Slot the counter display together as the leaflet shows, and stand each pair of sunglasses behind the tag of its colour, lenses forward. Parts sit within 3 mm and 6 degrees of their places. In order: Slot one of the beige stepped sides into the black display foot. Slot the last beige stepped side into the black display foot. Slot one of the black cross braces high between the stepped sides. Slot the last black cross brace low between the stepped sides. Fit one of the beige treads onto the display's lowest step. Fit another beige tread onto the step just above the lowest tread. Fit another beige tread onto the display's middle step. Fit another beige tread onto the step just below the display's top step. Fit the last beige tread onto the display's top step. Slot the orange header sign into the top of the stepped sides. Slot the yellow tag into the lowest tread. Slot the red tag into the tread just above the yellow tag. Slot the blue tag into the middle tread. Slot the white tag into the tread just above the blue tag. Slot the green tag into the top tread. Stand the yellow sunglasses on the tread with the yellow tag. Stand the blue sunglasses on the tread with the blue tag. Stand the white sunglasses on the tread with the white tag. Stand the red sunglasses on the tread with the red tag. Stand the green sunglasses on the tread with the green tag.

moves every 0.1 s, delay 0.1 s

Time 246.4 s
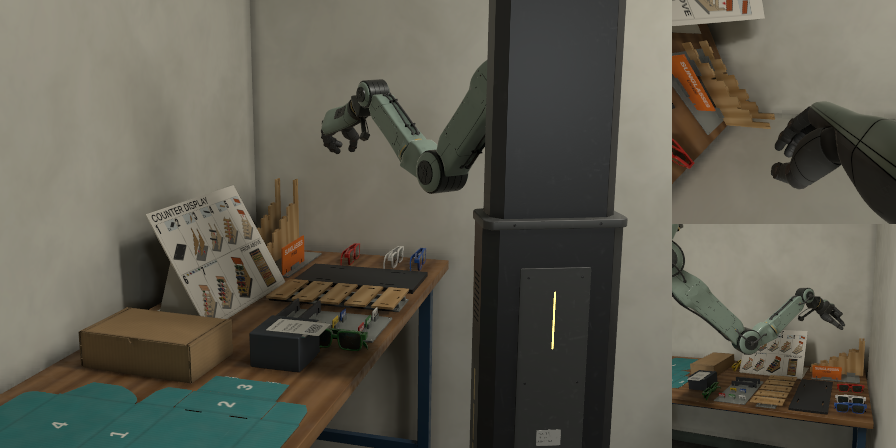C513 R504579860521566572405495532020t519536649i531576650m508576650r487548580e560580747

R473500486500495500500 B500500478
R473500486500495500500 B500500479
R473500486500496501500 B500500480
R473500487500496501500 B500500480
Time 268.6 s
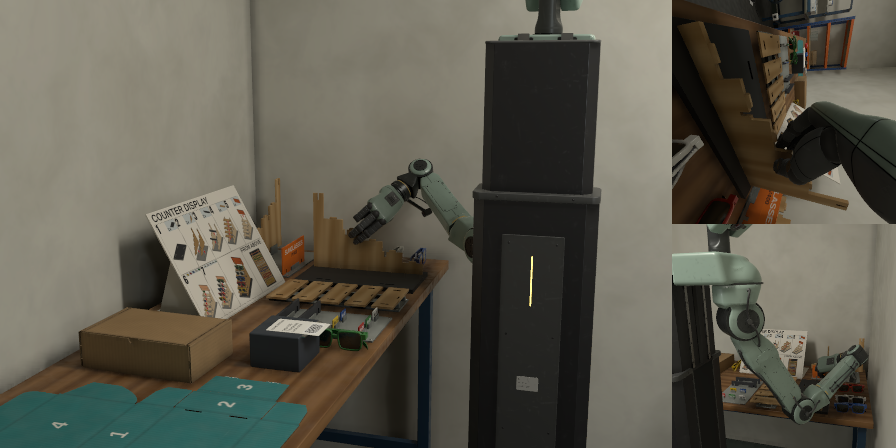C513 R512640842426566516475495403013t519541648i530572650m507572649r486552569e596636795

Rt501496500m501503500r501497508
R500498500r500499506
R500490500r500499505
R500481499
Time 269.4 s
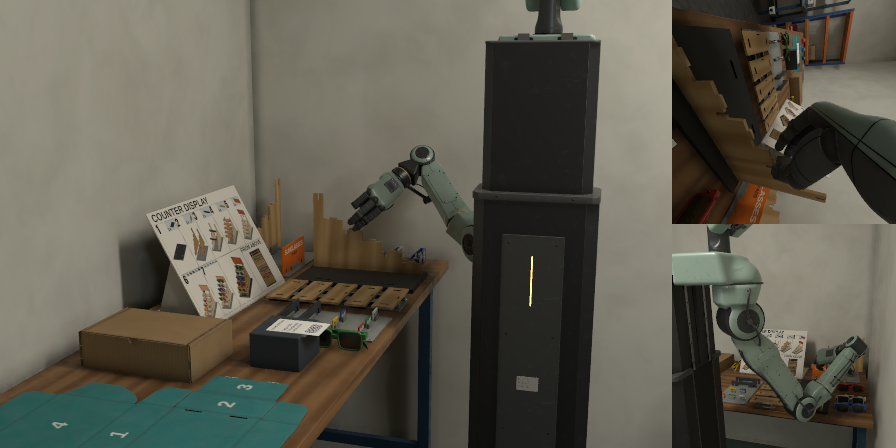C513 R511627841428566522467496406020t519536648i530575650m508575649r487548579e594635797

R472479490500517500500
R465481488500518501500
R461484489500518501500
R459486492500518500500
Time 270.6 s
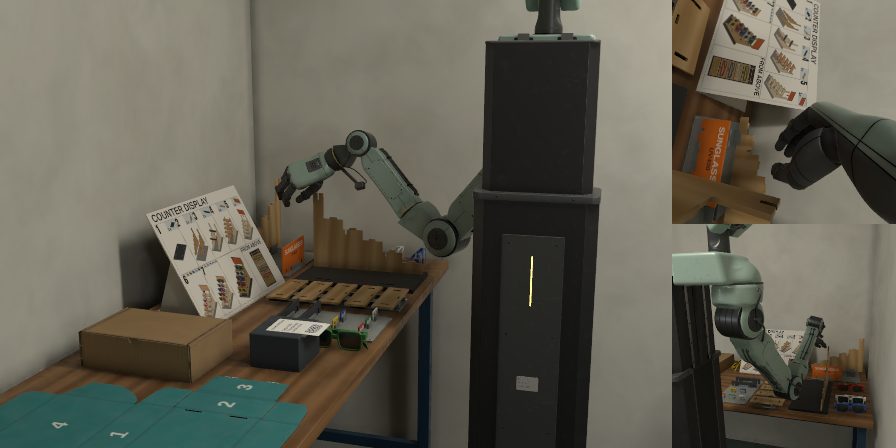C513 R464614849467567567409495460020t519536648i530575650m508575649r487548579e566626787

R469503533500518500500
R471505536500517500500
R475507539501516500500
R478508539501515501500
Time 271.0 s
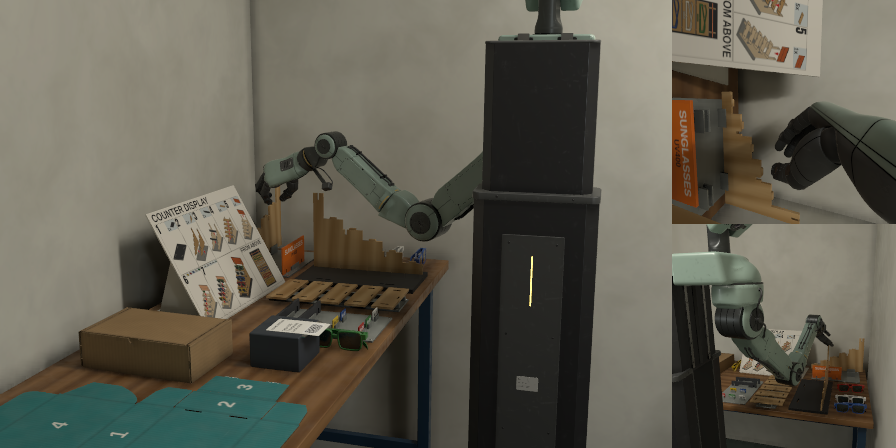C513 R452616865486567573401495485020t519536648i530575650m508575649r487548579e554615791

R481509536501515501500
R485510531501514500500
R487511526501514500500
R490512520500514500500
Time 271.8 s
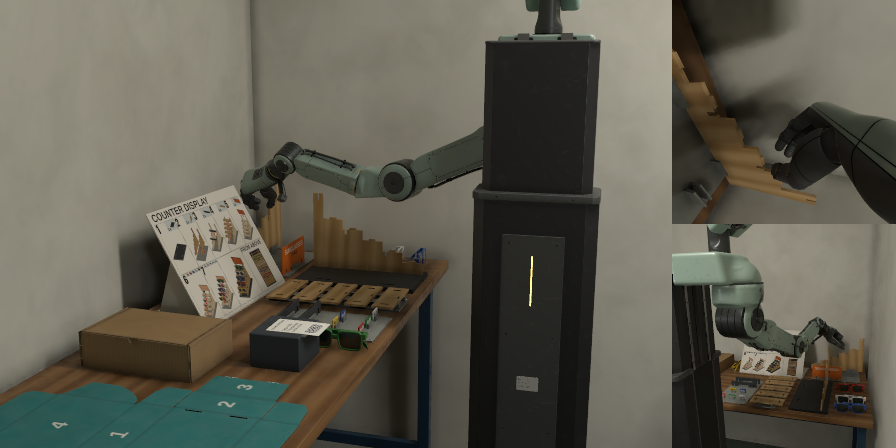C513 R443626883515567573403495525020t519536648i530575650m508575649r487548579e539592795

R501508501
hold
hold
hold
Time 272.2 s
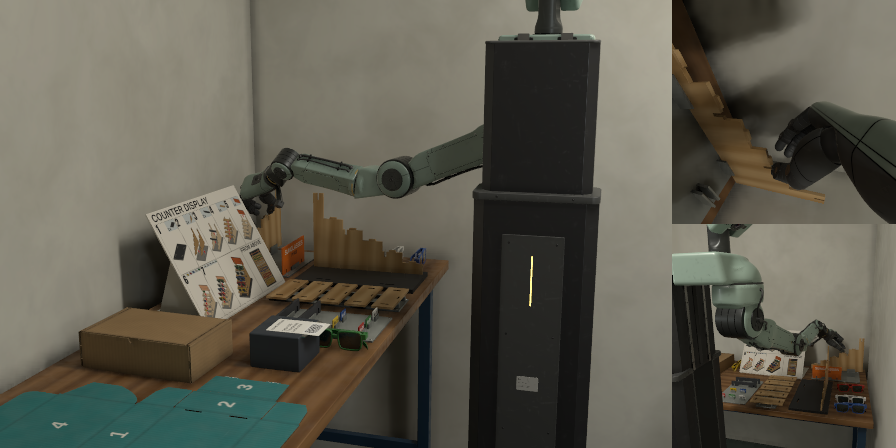C513 R443628883516567573404495526020t519536648i530575650m508575649r487548579e539591795

hold
R500502500
R500507500
R500512500
R500514500
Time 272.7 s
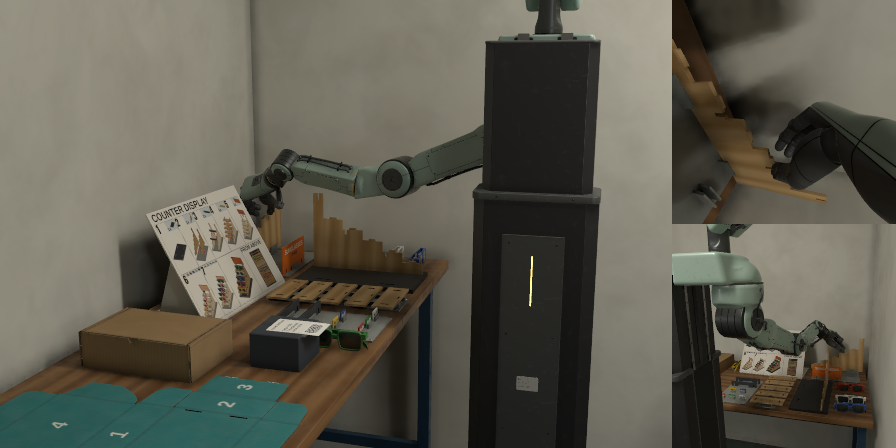C513 R443630883516567572404495526020t519536648i530575650m508575649r487548579e539591795

R501515500
R501515500
R500513500
R500507499
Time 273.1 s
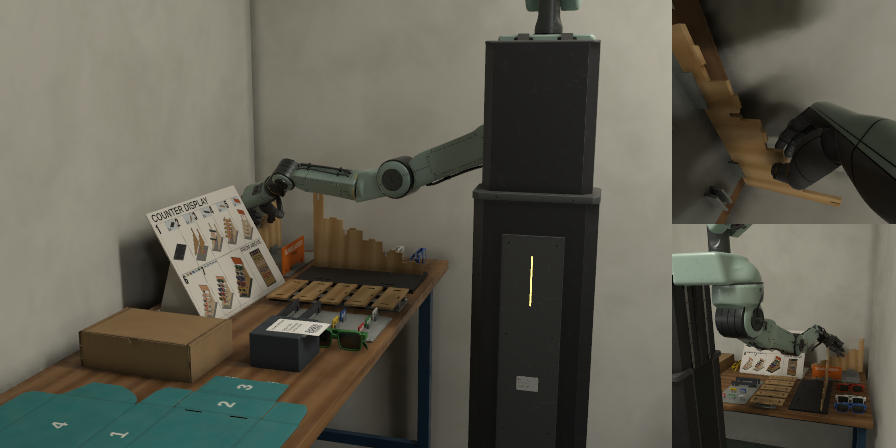C513 R443637883516567572404495526020t519536648i530575650m508575649r487548579e539591795

R500502499
hold
Rt500501500i500497499m500499500
Rt500504500i500494499m500496500
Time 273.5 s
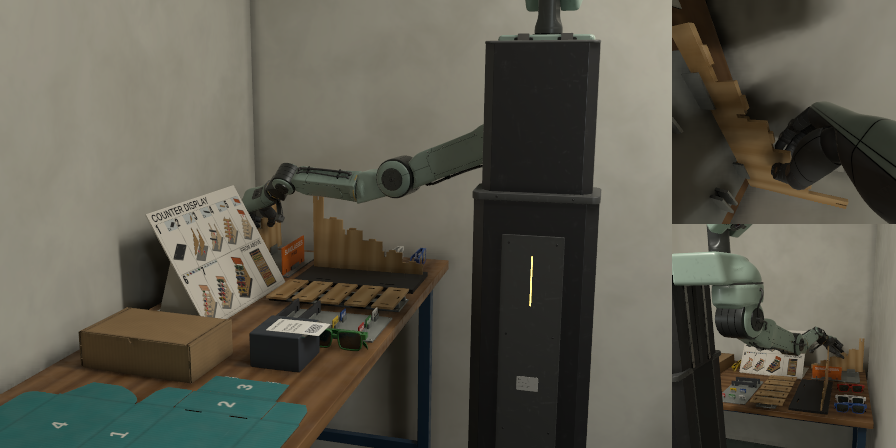C513 R443638883516567573404495526020t519536648i530575650m508575649r487548579e539591795

Ri500495500
Rt500504500i500496500m500496500
Rt500504500i500496500m500496500
Rt500504500i500495500m500496500
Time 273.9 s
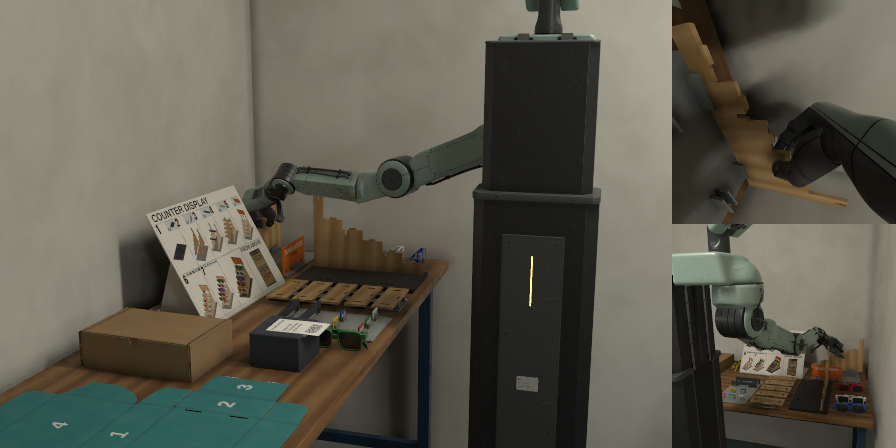C513 R443638883516567572404495526010t520541648i530569650m508571650r487548579e539591795

Rt500504500m500495500
Rt500504500i500495500m500495500
Rt500499500i501500500m500495500
Rt500504499i500498499m500499499
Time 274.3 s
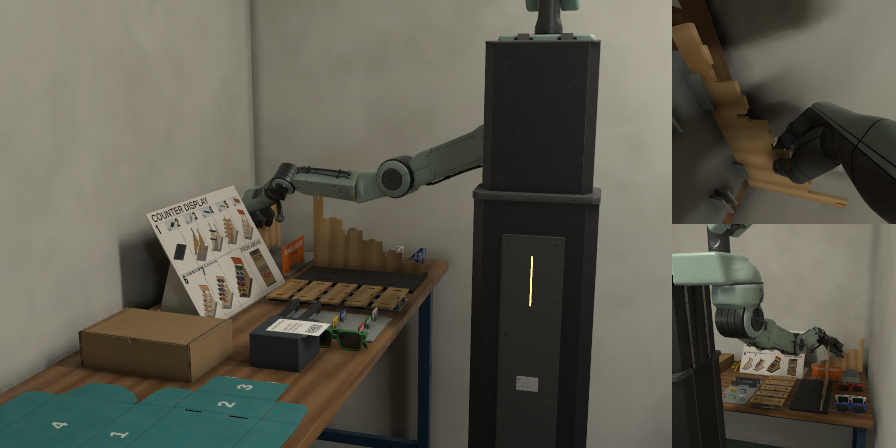C513 R443638883516567573404495526003t520543649i531565650m508566650r487548579e539591795

Rt501514495i499494497m499496497r500501498
Rt502524491i497489496m499492495r500500496
Rt503525490i497488495m499489495
Rr500500497
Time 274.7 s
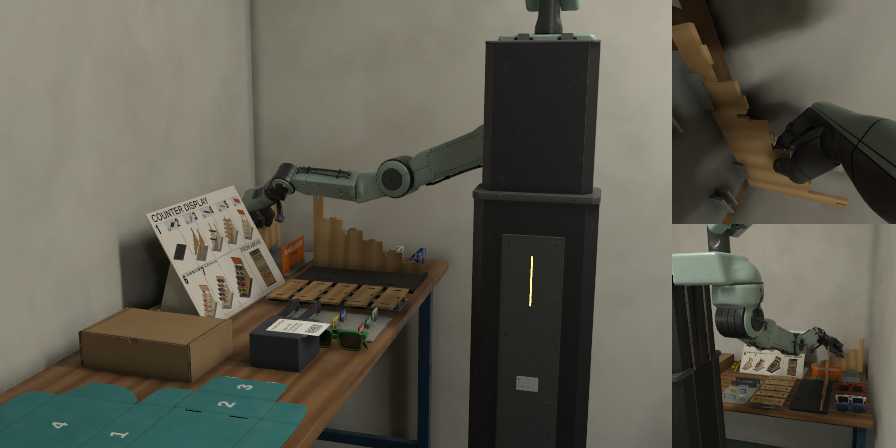C513 R443638883516567572404495526001t519545648i531565650m508565649r487548577e539591795

Rr500500497
Rr500500497
Rr500501497
R500498500r500501497
R500490500
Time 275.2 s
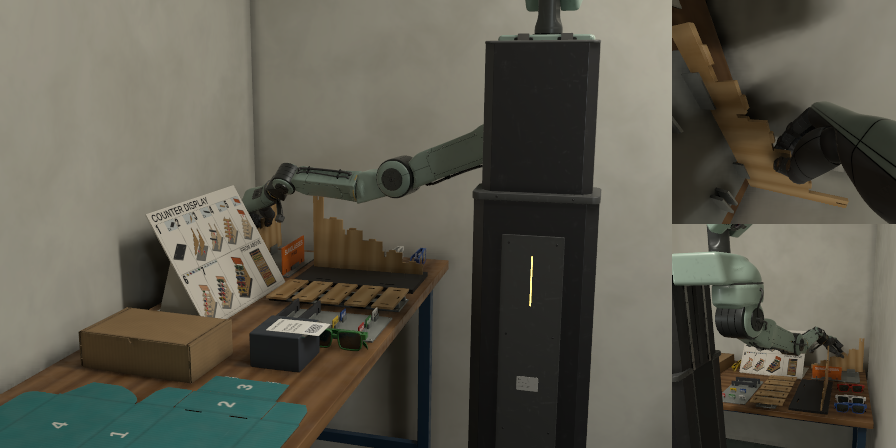C513 R443638883516567572404495526000t520545648i530565650m509565649r487549572e539591795

R500481500r500501497
R501476500500498500500
R503476500500495499500
R507475499500491499500r500501498
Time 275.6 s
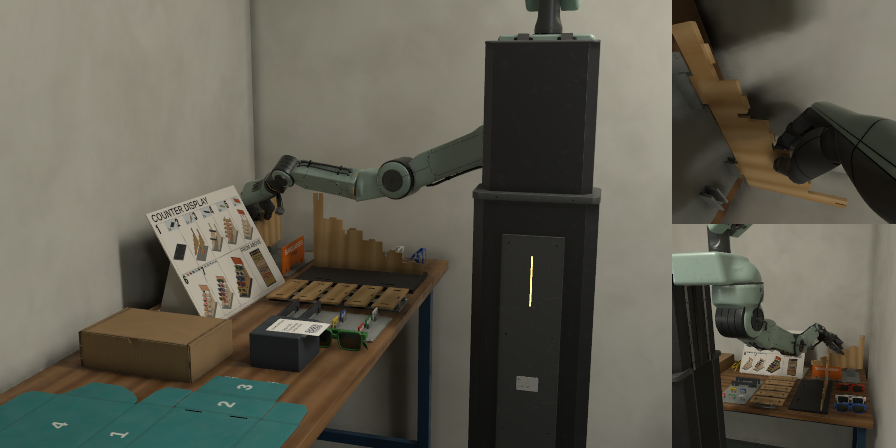C513 R443630883515567573403495524000t520545648i530565650m509565649r486550569e540594795

R509474498500488500500
R512475494500487500500
R515475489500487500500
R517477486500487500500
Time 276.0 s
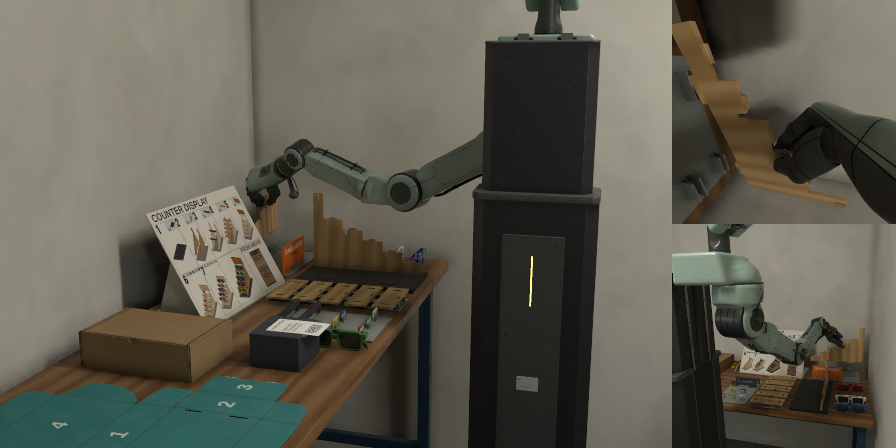C513 R447619881501567574400495506000t520545648i530565650m509565649r486551567e548604796

R520480481500486500500
R524483475500486500500
R526485470500486500500
R526488464499484500500
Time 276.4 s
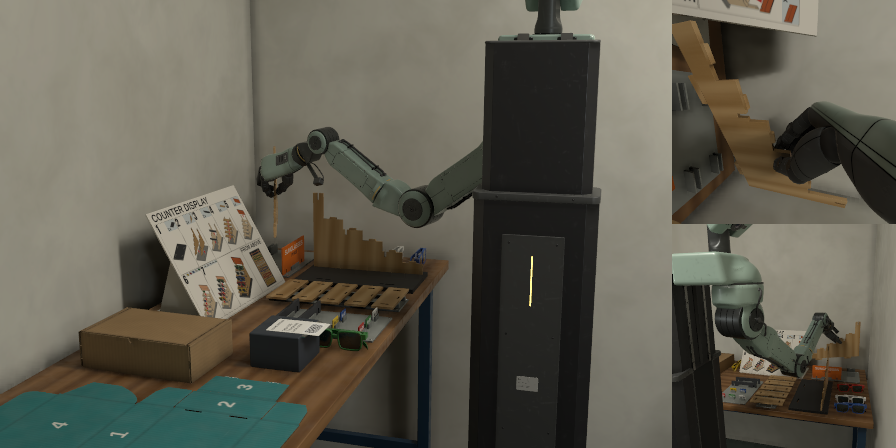C513 R454612873487566574401495487000t520545648i530565650m509565649r486551567e554612795

R526492458499482499500
R524496455499482499500
R523500453499482499500
R524503454499482499500
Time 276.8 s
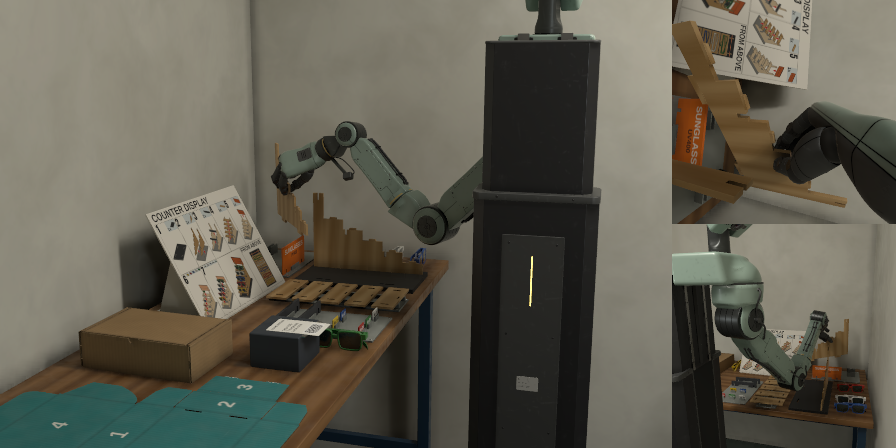C513 R466608852465566567409495458000t520545648i530565650m509565649r486551567e565624790

R526506456499482499500
R530509459499482499500
R534511463499482500500
R538512466499482500500
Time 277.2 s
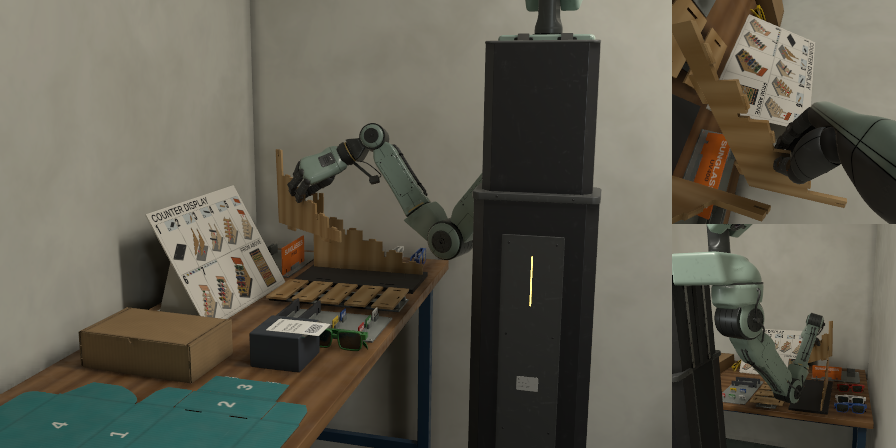C513 R477610832448566555425495435000t520545648i530565650m509565649r486551567e576633786

R540514469499482499500
R538516473499481499500
R535520477498481499500
R530524481498482499500
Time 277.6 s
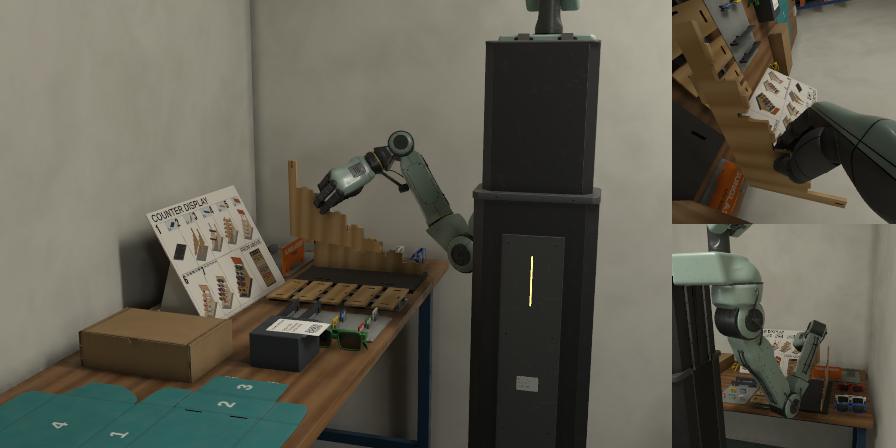C513 R494616818435566538446495416000t520545648i530565650m509565649r486551567e588640782

R523526487499483499500
R514527493499484499500
R507526498499488499500m498489494r500501500
R503525500499493498500
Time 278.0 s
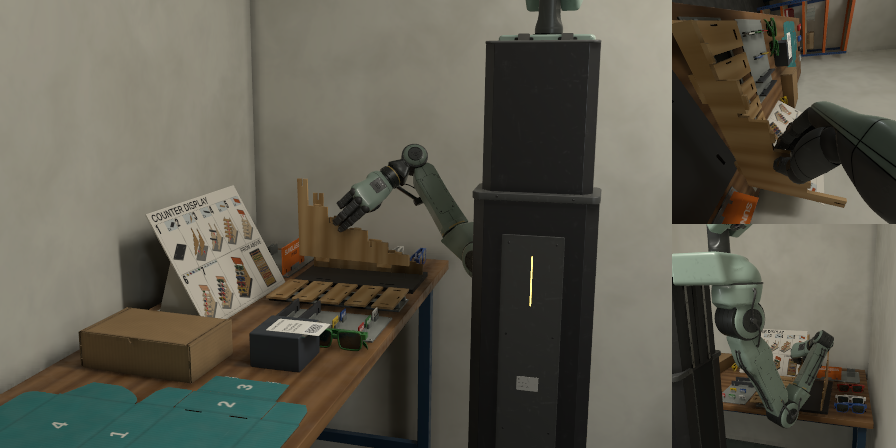C513 R502628812428566520469495405000t520545648i530565650m508565649r486551567e594642780

R502520501500496499500
R501510500
hold
hold
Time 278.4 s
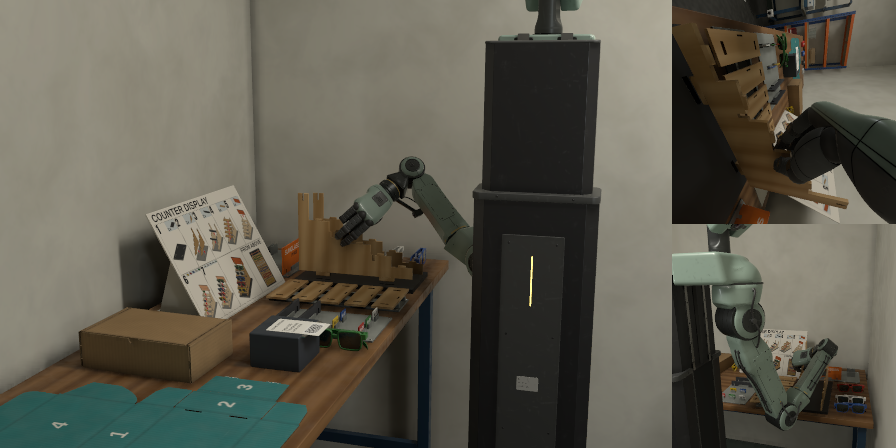C513 R503635812427566516474495404000t519545648i530565650m507565649r486552567e595643779

hold
hold
R500502501
R500504501499499500500
R500504501
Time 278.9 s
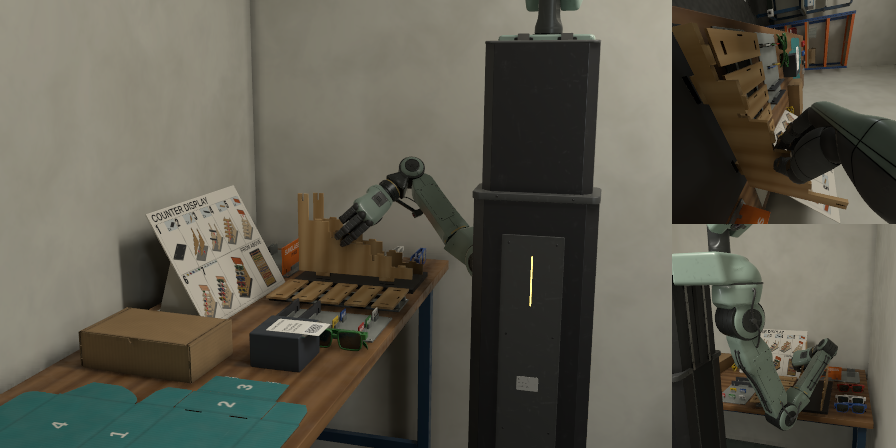C513 R503635812427567517474495404000t519545648i530565650m507565649r486552567e595643779

R500504500
R501505500t502523491
R501504500
R500502500
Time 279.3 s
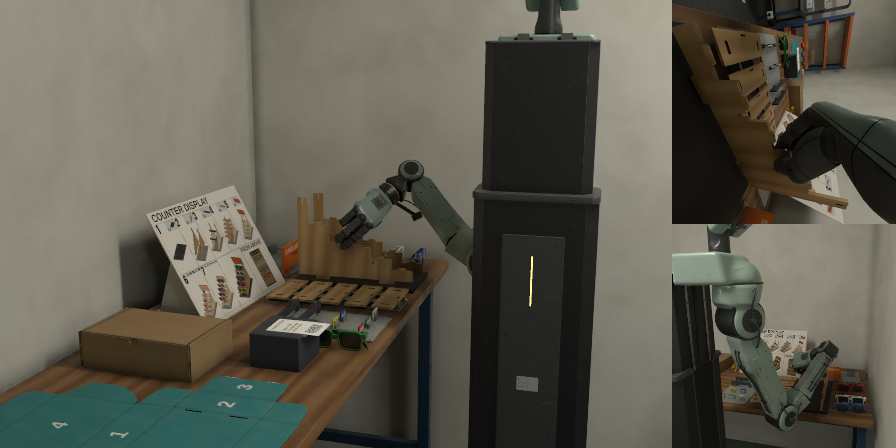C513 R503637813427567515474494404000t519545648i530565650m507565649r486552567e595643779

hold
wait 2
R501500500
hold
hold
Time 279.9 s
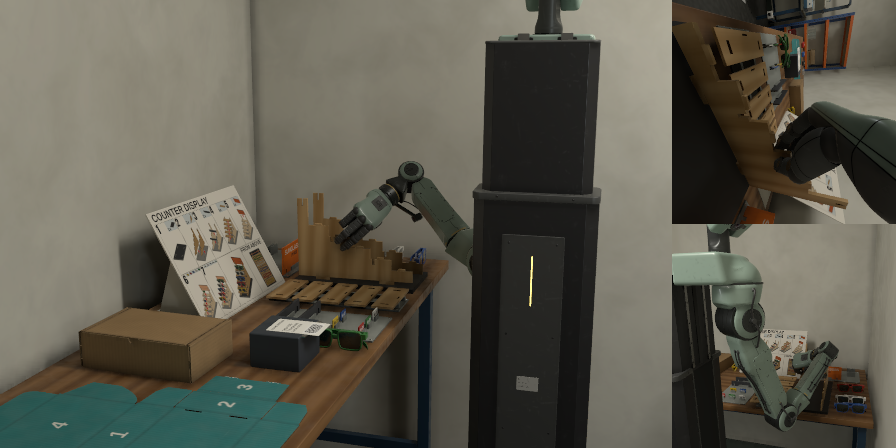C513 R503638813427567515474494404000t519545648i530565650m507565649r486552567e596643779

R500503500
R500506500
R501506500
R500506500
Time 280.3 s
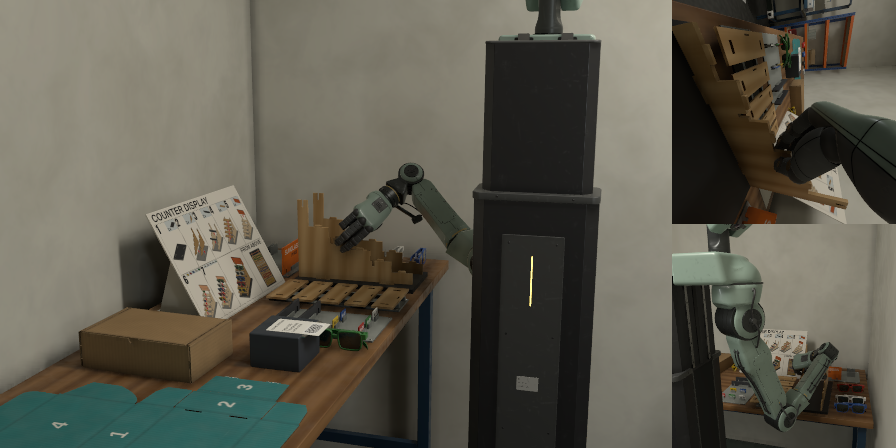C513 R503639813427567515474494404000t519545648i530565650m507565649r486552567e596643778

R500504500
hold
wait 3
R499502500t501512496i499494498m500495497
R499500500t501500500i500499500m500499500
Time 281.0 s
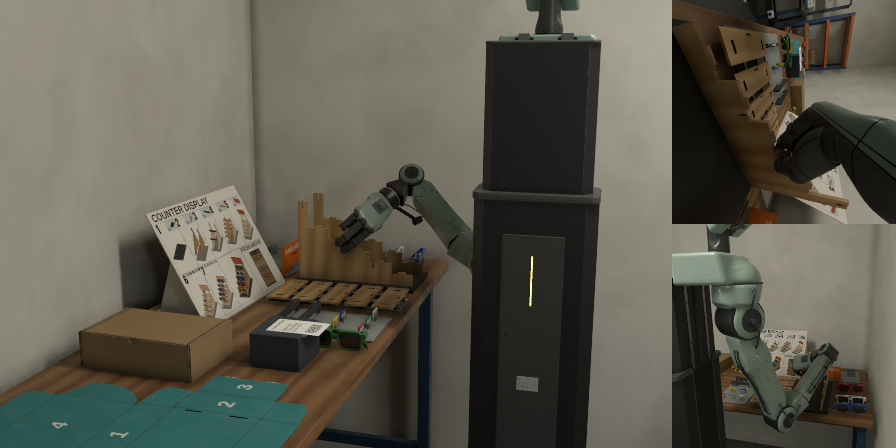C513 R503640813427566515474494404000t518545648i530565650m507565649r486552567e596643778

Rt500499500i500501500m500501500
hold
Rt500500499i500501500m500501500
Rt500499500i500501500m500501500
Rt500496500i500506500m500506500r500500501
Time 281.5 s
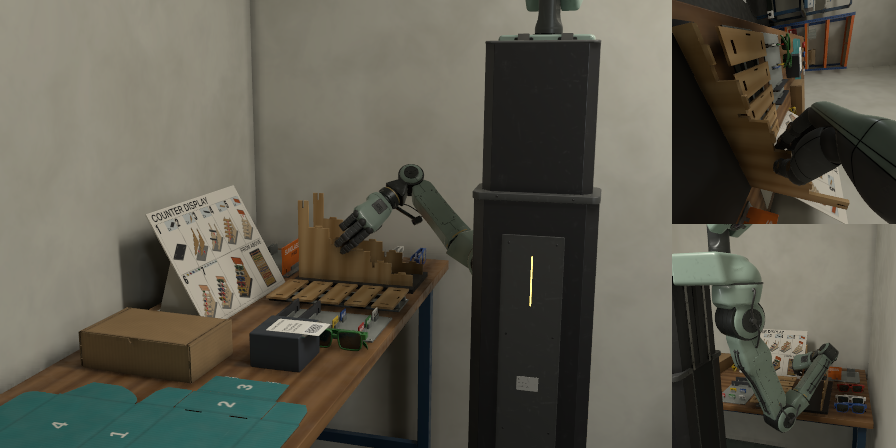C513 R503640813427567515474494404004t518543648i530566650m507567649r486552567e596643778

Rt500492500i500509500m500509500r500498505
Rt501494500m501507500r500499506
Rt501497500r500499506
R500497500m501501500r500499506
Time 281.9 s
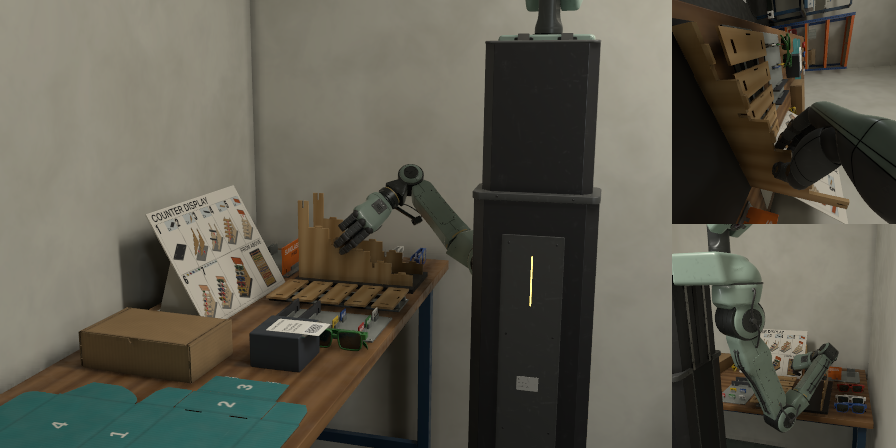C513 R502640813427567515474494404019t519536648i530575650m507575649r486551572e596643778

R500486500r500499505
R501475498500501500500t500501501i500499500r500498505
R506474488499506497500t500503500i500498500m500499500r500499502
R512478476498511494500t500501500i500499500r500499502
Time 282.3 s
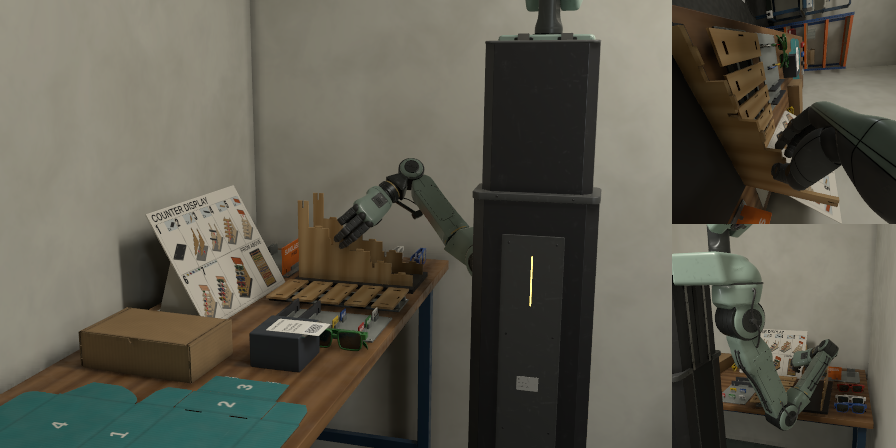C513 R503634812427567516474494404020t519536648i530575650m508575649r487549578e595642780

R516484463498513494500
R518491454497514494500
R516500450496514493500m500501500
R512506452496514494500
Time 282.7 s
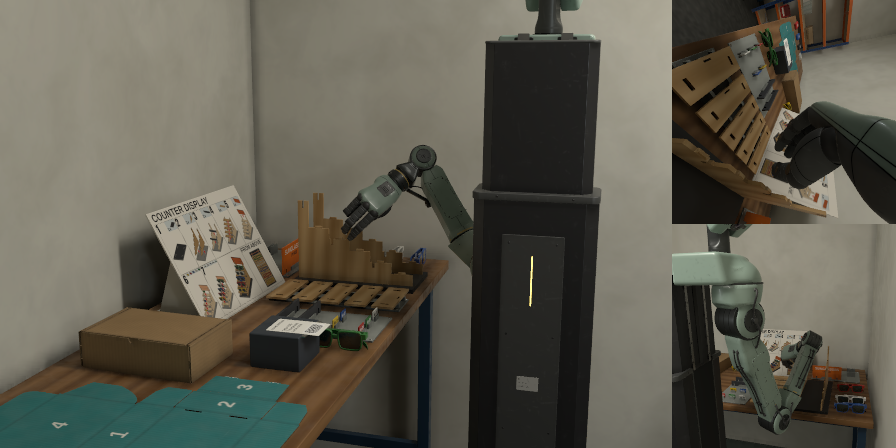C513 R511627795440575528452494412018t519537648i530574650m508574649r487548580e600647767

R507508463496512495500
R504507475496509496500
R501504488
R500502497499501500500
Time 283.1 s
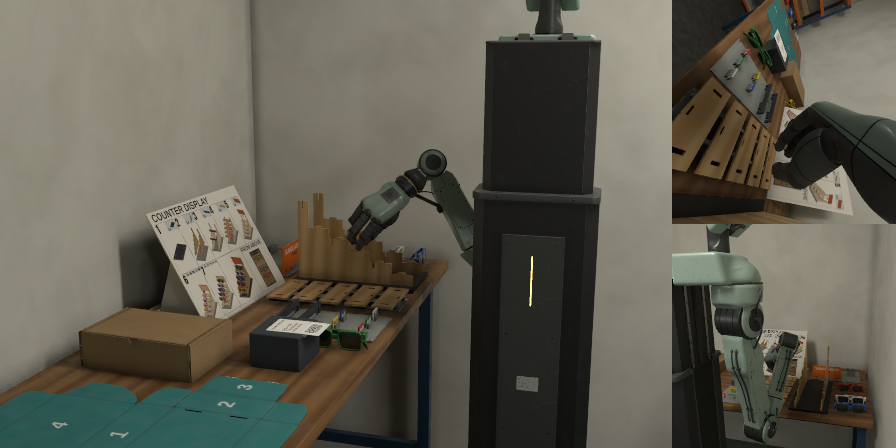C513 R514630781450580533439494421018t519538648i530574650m508575649r487548580e605649760

hold
hold
B499500500
B492500500
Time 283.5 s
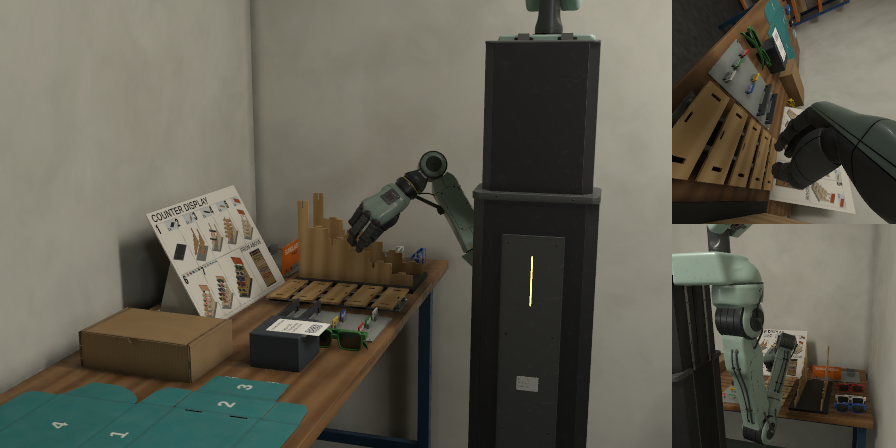C513 R514631780451581533438494422018t519538648i530574650m508575649r487548580e605649759

B480500500
B467500500
B457500500
B451500500
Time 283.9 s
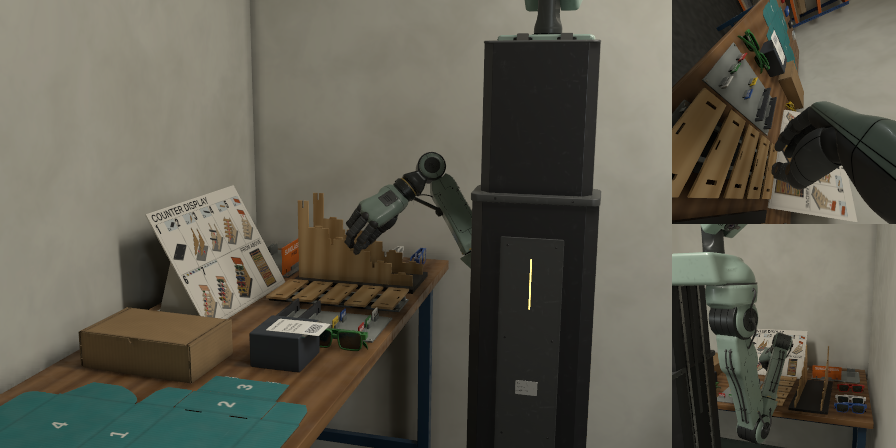C513 R511631771450581532438493422018t519537648i530574650m508575649r487548580e601649746

B451500500
B457500500
B466500500
R501500502 B478500500
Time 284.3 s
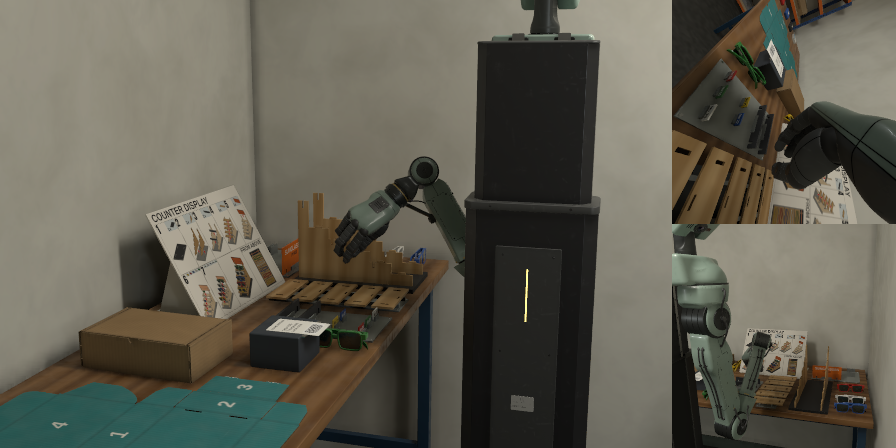C513 R504631751451580533438494422018t519537648i530574650m508575649r487548580e595649728

hold
hold
R501500502499501500500 B500500500
R499500500498505498500
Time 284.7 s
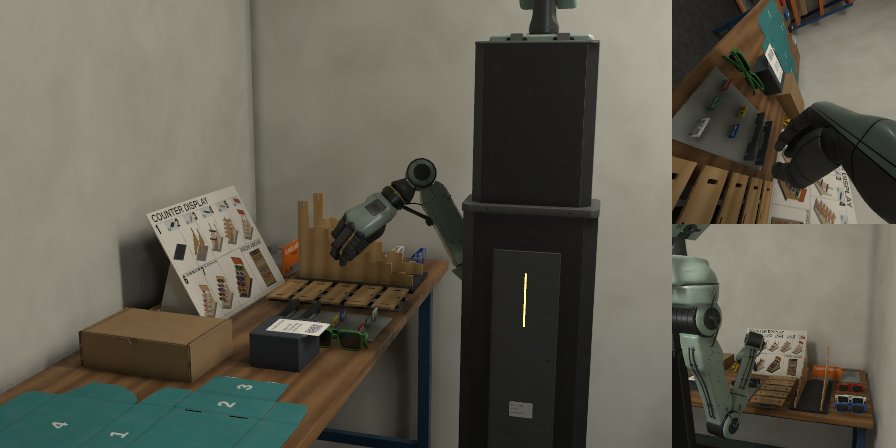C513 R504631748451581533438494422018t519537648i530574650m508575649r487548580e595649726

R496500496497509496500
R493501496496512495500
R492503497494514495500
R490505496493515496500
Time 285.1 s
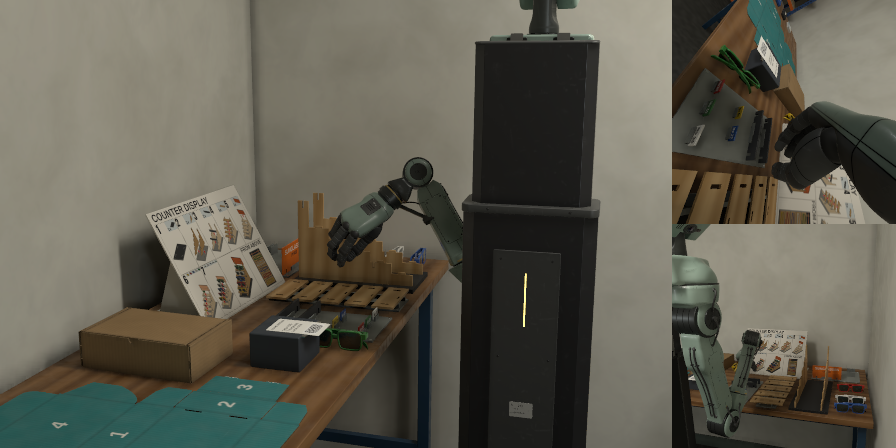C513 R502631747461585535426494433018t519537648i530574650m508575649r487548580e591648726

R487506493493516496500
R486508492493515496500
R486509493493515496500
R486511493493515497500
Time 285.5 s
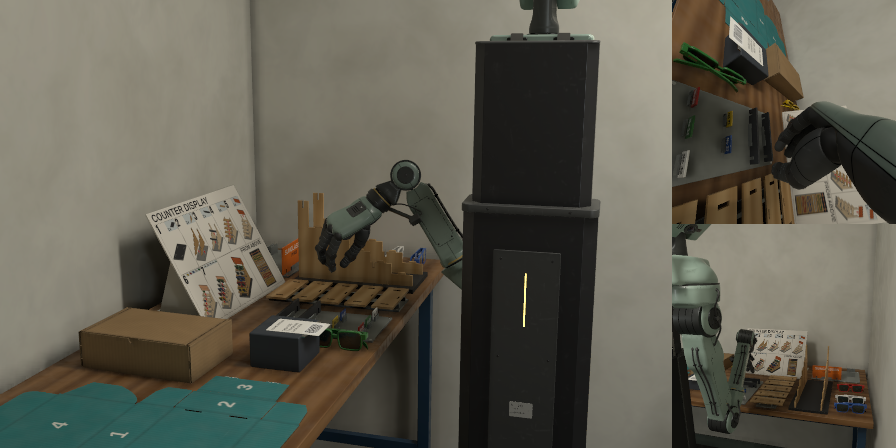C513 R497634744474591533413493450018t519537648i530574650m508575649r487548580e589648725

R485511492493515498500
R485511492493515498500
R486511492492515498500
R487511493492515499500
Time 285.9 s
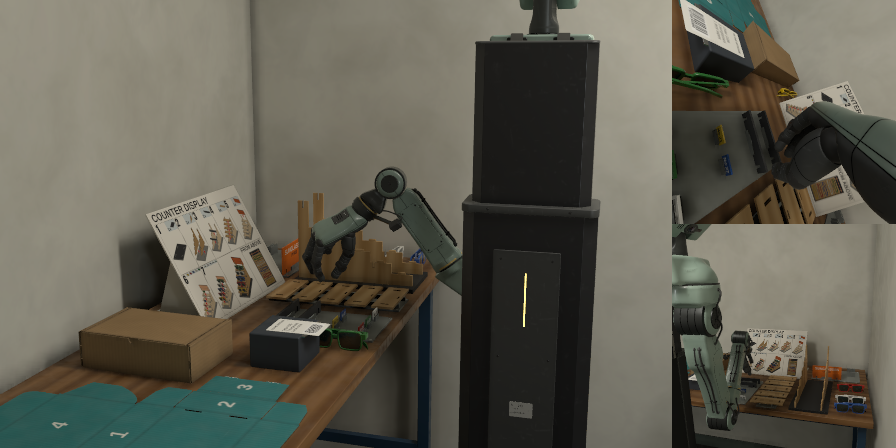C513 R491640740487596527403493476018t519537648i530574650m508575649r487548580e585647722

R487511494492515500500
R488510494492515501500
R488509494492515501500
R489509494492515501500
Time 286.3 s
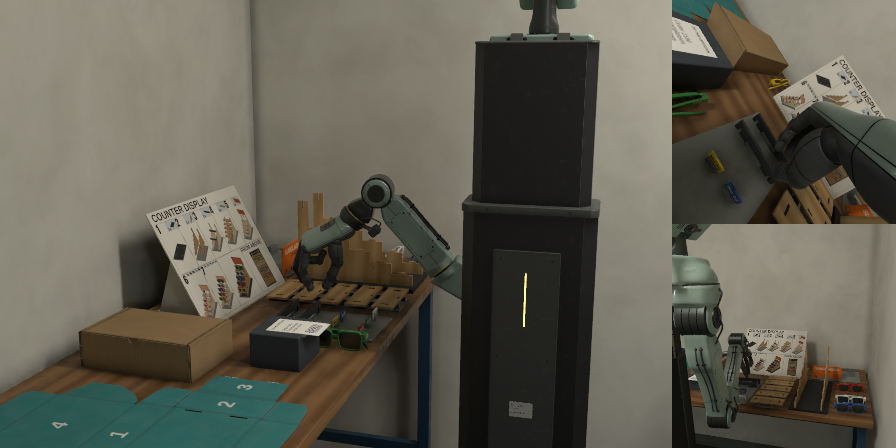C513 R485645737493598516400492500018t519537648i530574650m508575649r487548580e583647721

R490509494492515501500
R492508495492514502500
R494507497493513502500
R496510498495510502500
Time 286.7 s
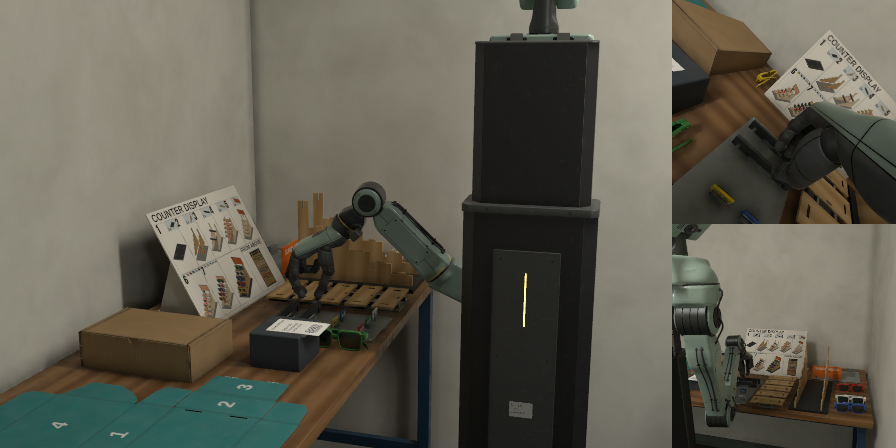C513 R481649734493600505403492524018t519537648i530574650m508575649r487548580e583647720

R499512499497506501500
R500508500499503500500
hold
hold
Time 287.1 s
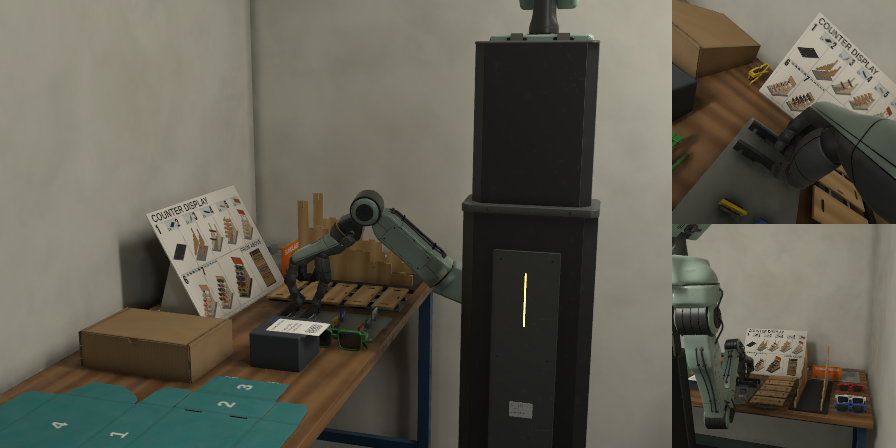C513 R480653734493600502406493532018t519537648i530574650m508575649r487548580e584647719

R501500500
hold
hold
hold
R500507500
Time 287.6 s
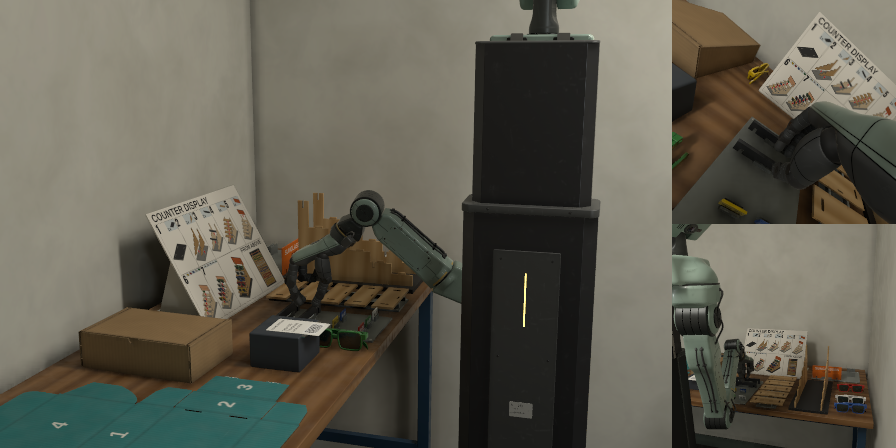C513 R480653734493600502406492532018t519537648i530574650m508575649r487548580e585647719

R501514499
R501515499
R501513499
R501508499
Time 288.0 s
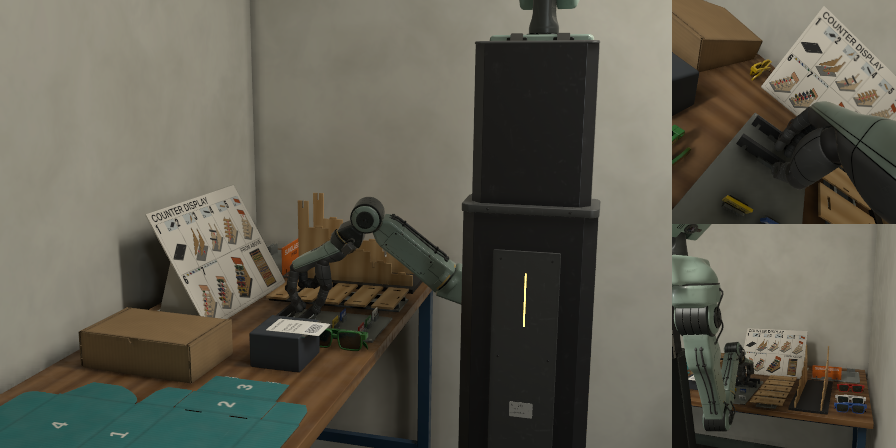C513 R481658733493600502406493532018t519537648i530574650m508575649r487548580e588648719

hold
hold
R499500500t500501500i500498500m500499500
Rt500504500i500495500m500496500
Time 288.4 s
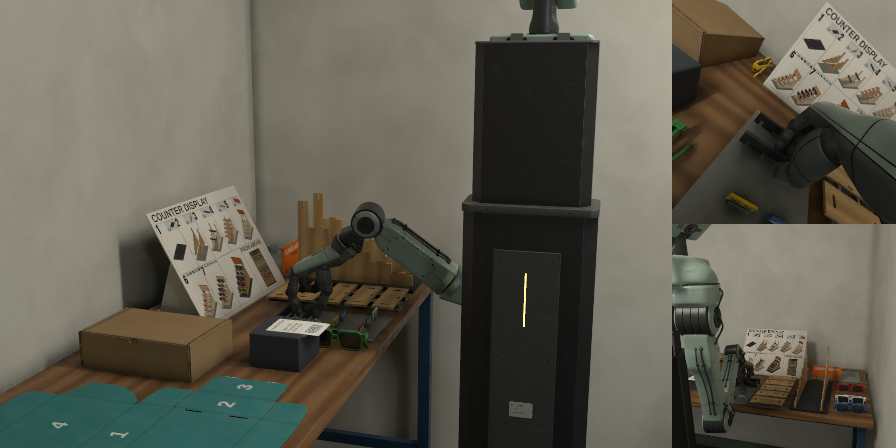C513 R481659733493600502406493532018t519537648i530574650m508575649r487548580e589648719

hold
Rt500504500i500495500m500496500
Rt500504500i500495500m500496500
Ri500495500m500496500
